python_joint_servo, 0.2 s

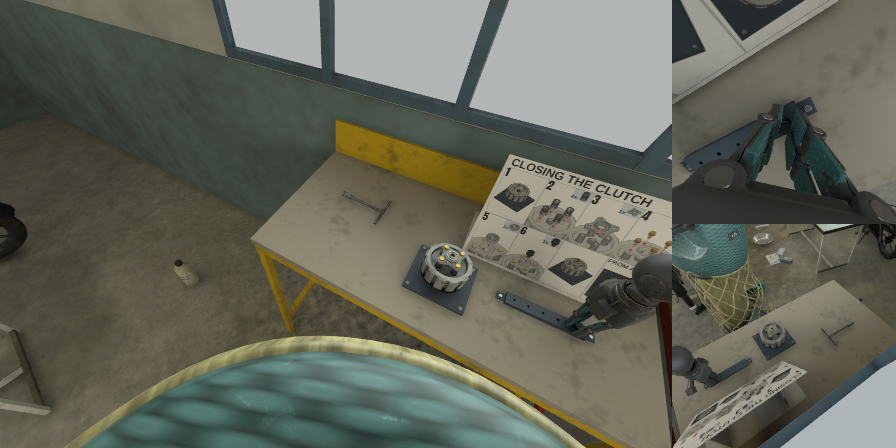R joints 116 97 45 124 -104 -76 -83, 468 -540 38, 0 -1 -100, -92 -40 0, 15. Torso joints 736. Base. Camera 126 11 729, 63 10 -77, 15 -99 0
arm.servo_j([2.032, 1.690, 0.777, 2.168, -1.817, -1.331, -1.447])
arm.gripper.move(0.015)
torso.move(0.736)
base.move(0.000, 0.000, 0.000)

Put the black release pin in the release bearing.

arm.servo_j([2.048, 1.703, 0.802, 2.180, -1.801, -1.369, -1.453])
arm.gripper.move(0.009)
